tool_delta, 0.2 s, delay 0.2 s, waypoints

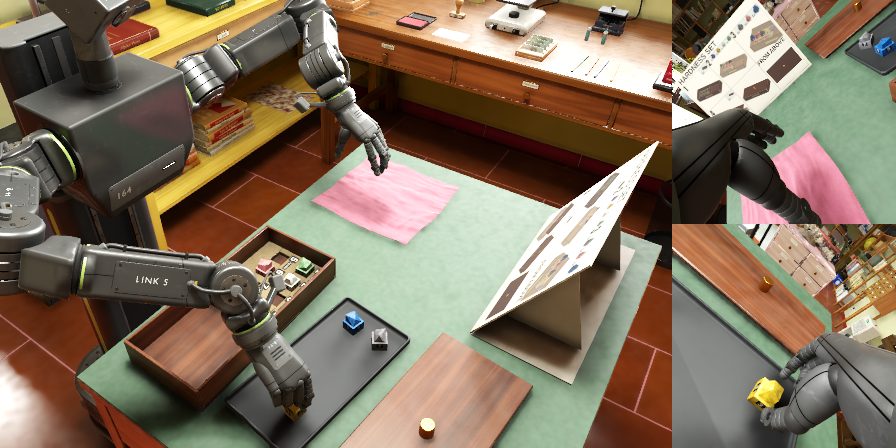R -68 762 504, -1 100 0, 73 0 -68, 23, tips 12 15 104, 12 64 105, 5 37 62, -8 34 55, -17 33 50. L 44 660 979, 0 100 0, -82 0 57, 81, tips 13 10 103, 18 -89 104, 3 -90 105, -11 -90 102, -24 -88 86. Base. Camera 1630, 0 64 77, 100 0 0

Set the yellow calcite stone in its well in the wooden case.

R500504525500500502501t500500500i500500500m500500500l500501500 L500501500500500500500 B500500500
